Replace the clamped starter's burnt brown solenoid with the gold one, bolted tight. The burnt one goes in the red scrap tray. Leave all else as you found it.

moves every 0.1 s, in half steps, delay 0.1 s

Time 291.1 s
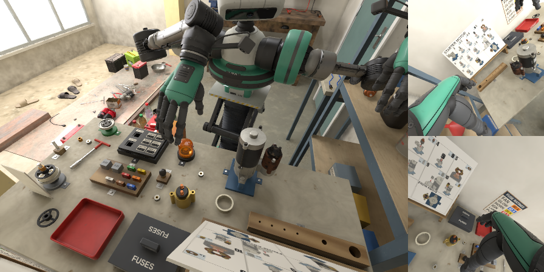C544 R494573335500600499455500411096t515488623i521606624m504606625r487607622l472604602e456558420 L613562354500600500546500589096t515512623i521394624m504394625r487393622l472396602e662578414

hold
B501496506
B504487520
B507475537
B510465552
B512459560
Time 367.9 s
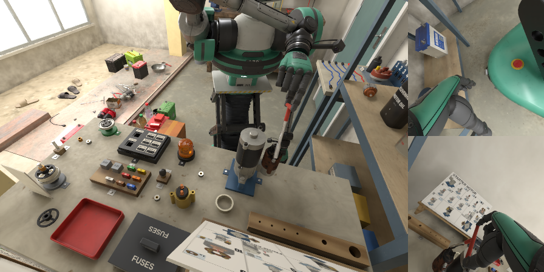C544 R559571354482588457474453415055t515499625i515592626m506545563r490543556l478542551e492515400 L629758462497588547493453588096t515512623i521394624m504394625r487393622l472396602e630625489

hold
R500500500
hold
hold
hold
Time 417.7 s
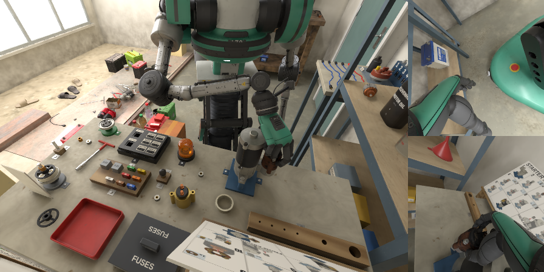C544 R556609345500600500546500411045t515517624i524577625m506577625r490540565l479539559e464581389 L608738448497588547494453588096t515512623i521394624m504394625r487393622l472396602e608606477

Rt502525494i499487498m500487497r500500497
Rt502526494i499486498m500486497r500500497l501500497
Rr500500497
Rm499486496r500500497l500500498
Rr500500497l500500498
hold
Rr500501497l500501498
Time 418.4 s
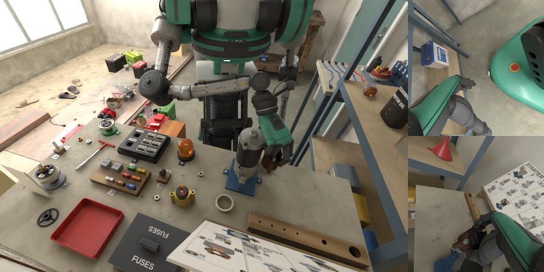C544 R556609345500600500546500411044t515518624i524576626m506576625r491540559l479540553e464581389 L608738448497588547494453588096t515512623i521394624m504394625r487393622l472396602e608606477

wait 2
R500498500r499501499l500501499
R500494500
R500490500
R500486500r500502499l500501499
R501484502
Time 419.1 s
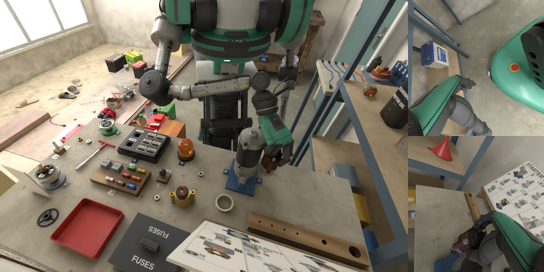C544 R555609345500600500546500411044t515517624i524576626m506576625r490541557l478541552e464581389 L608738448497588547494453588096t515512623i521394624m504394625r487393622l472396602e608606477

R500486503
R501486502e498490494
R500488500
hold
hold
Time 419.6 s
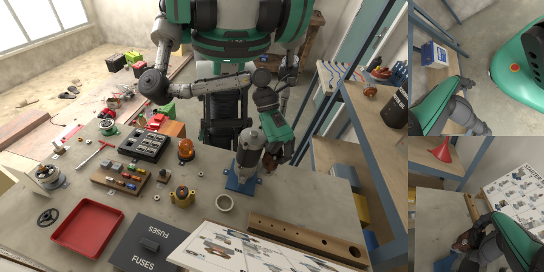C544 R556607345500600500546500411044t515517624i524576626m506576625r490543556l478542551e464579388 L608738448497588547494453588096t515512623i521394624m504394625r487393622l472396602e608606477

hold
R500470500
R500444500
R500418503
R500404503
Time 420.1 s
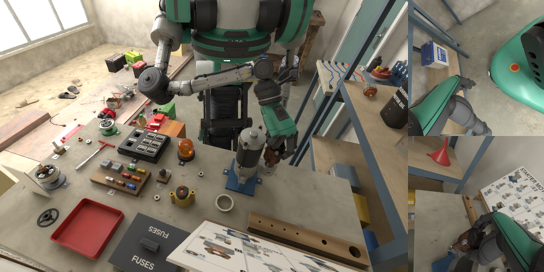C544 R555597345500600500546500411044t515517624i524576626m506576625r490543556l478542551e465576386 L608738448497588547494453588096t515512623i521394624m504394625r487393622l472396602e608606477

R498386501
R492380499500502500500
R468398491500510500500e499452478
R440428480500522500500e476464488
R407462470500534500500e453484501
